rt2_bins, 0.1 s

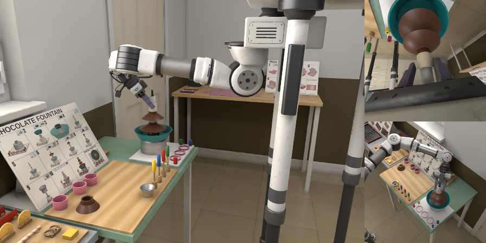R 673 -297 239, -56 -29 -78, 47 -89 0, 49. Base. Camera 176 947 562, 26 -92 -29, -96 -27 0

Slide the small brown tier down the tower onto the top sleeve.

0 132 131 134 128 128 128 142 128 128 128
